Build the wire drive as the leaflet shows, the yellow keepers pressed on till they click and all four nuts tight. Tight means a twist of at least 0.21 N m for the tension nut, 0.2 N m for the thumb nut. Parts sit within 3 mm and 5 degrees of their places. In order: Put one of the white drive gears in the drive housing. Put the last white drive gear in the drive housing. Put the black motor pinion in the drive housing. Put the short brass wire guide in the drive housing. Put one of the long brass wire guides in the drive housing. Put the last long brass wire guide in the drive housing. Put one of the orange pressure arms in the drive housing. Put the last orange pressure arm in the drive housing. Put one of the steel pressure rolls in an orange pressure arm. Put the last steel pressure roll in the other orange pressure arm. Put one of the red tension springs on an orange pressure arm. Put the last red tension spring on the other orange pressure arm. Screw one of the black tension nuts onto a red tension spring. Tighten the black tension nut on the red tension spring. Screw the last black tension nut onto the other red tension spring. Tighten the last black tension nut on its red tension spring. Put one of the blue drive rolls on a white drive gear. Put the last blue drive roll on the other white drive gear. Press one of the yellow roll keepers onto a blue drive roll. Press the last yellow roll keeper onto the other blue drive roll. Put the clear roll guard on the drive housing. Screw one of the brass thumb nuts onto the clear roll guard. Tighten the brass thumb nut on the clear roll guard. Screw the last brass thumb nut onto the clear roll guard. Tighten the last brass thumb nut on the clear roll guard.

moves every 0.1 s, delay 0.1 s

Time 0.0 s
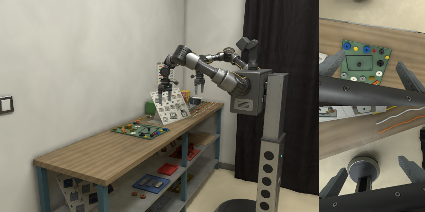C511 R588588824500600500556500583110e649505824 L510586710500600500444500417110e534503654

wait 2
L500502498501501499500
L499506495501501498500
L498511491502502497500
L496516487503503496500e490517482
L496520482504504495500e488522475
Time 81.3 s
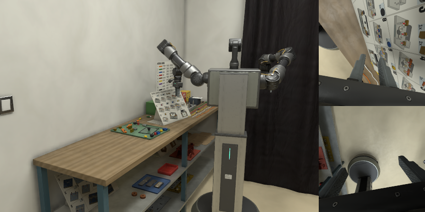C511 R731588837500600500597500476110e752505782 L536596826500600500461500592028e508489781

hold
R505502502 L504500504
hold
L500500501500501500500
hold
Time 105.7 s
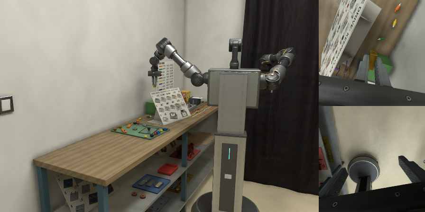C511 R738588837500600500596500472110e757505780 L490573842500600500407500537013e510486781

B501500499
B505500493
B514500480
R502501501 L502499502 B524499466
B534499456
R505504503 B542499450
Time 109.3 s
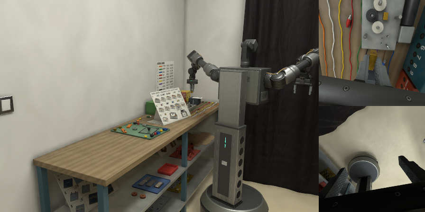C511 R810588812500600500569500427110e797505753 L587609959500600500414500551013e582516900

L483527502501492500500
L489516500500495500500
L495506500
hold
hold
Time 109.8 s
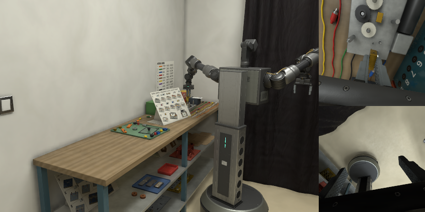C511 R810588812500600500569500427110e797505753 L581619960500600500409500542013e580523901

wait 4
L501499500
hold
L501499500
hold
hold
L499511499
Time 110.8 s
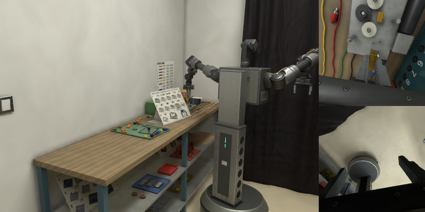C511 R810588812500600500569500427110e797505753 L581619960500600500410500543013e580522901

L499523498500499501500
L499533498
L499534500
L499529500
L500520500
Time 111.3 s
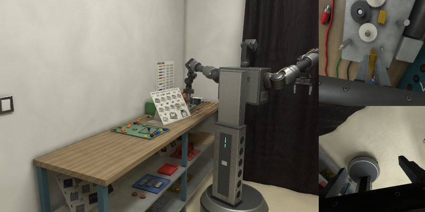C511 R810588812500600500569500427110e797505753 L580633959499600499409500542013e580531904

L501512500
L500509500
L500505500
hold
hold
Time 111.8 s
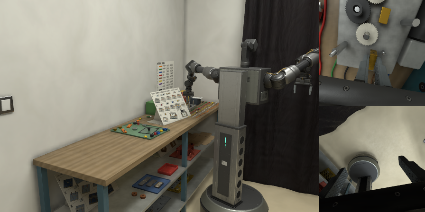C511 R810588812500600500569500427110e797505753 L581638959500600500409500542013e581534904

hold
L500500500500500500511
hold
hold
hold
L500498499
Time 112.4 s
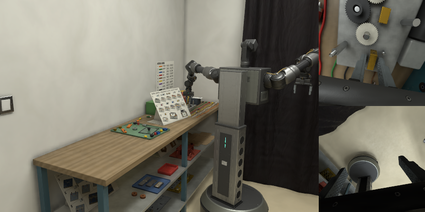C511 R810588812500600500569500427110e797505753 L581638959500600500409500542024e581534904

L500488499e499490497
L501475500e499482495
L505457500500503500500e500470492
L509444499500507500500e503462490
L519438497500515500500e508455489
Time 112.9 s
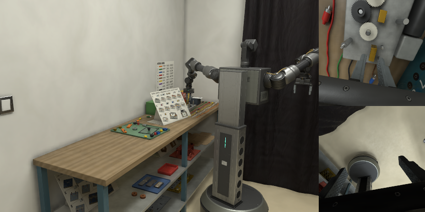C511 R810588812500600500569500427110e797505753 L582623960500600501411500545024e581524902

L527440494500522500500e513454489
L532443488499526500500e514453486
L530444482499528500500e513453481
L524445476499528500500e508454475
L519446471500527500500e505455470
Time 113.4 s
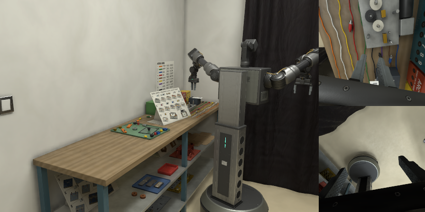C511 R810588812500600500569500427110e797505753 L596595953500600501438500578024e586501893

L512452472500523500500
L507461475499520500500
L503473483499514500500
L501484489499509500500
L500493495
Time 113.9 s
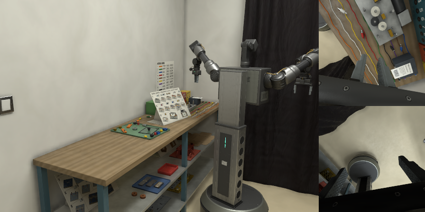C511 R810588812500600500569500427110e797505753 L599577942500600501463499593024e586487881

hold
hold
hold
B498500503
B491500514
B480499529
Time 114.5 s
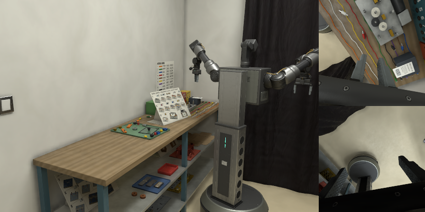C511 R809588813500600500569500428110e796505754 L598577941500600500464500593024e584486879

R496498499 L496499498 B469499545
R494496499 B461498556
L494499497 B455497566
L497499498 B450497574
R500500499 B448497574
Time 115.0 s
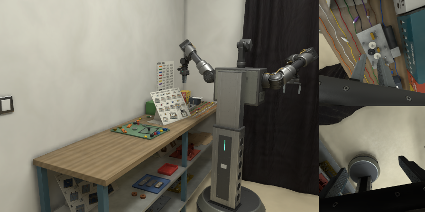C511 R785588827500600500582500442110e782505767 L552577912500600500447500585024e548486845

B448497574
B451497571
B456497563
B463498553
L503500502 B473499538
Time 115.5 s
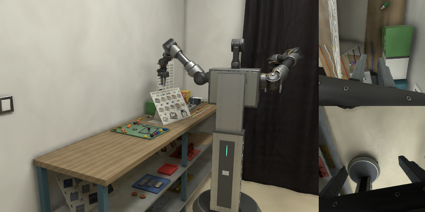C511 R749588836500600500593500464110e762505778 L502576861500600501428500569024e517486797

R504502502 B483499523
L505499504
R504502501 L504500504
hold
hold
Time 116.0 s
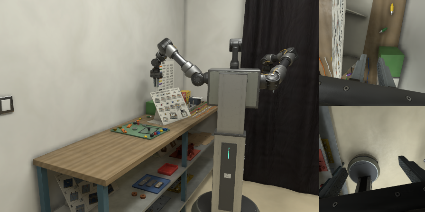C511 R742588837500600500595500470110e759505779 L494576849500600500424500565024e513486789

hold
hold
hold
hold
L492500494500501500500
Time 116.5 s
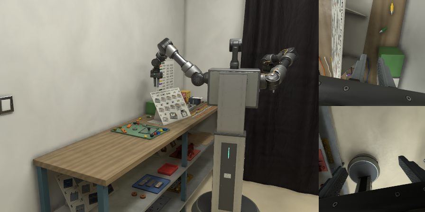C511 R742588837500600500595500470110e759505779 L494577849500600500424500565024e513486789

L480500485500502500500
L466502473500504500500
L457506465500505500500
L453513460500505500500
L454518458500505500500
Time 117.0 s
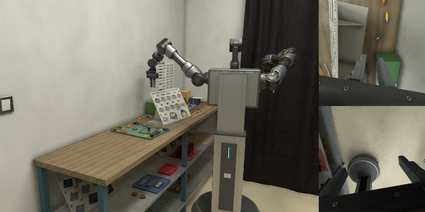C511 R742588837500600500595500470110e759505779 L481578838500600500427500569024e508488781

L457522457500505500500
L459522455500505501500
L461523453499505501500
L463523451499505501500e489510481
L466524451500505500500e490511481
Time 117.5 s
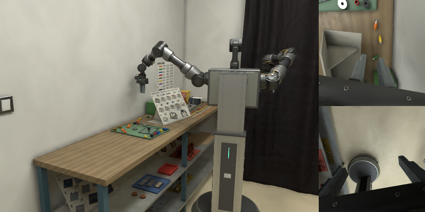C511 R742588837500600500595500470110e759505779 L460589817500600500434500575024e500495770

L468526451500505501500
L473534455500505501500
L478542460500504501500
L483552466500503500500
L486555471499502500500
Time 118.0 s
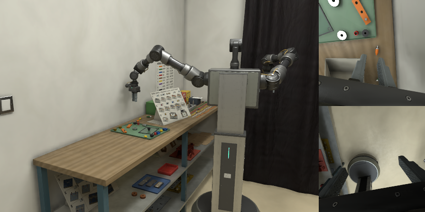C511 R742588837500600500595500470110e759505779 L446606794500600501440500580024e493505762

L489557475499503500500
L489555476
L491549477500502501500
L493540480
L495527487500501501500
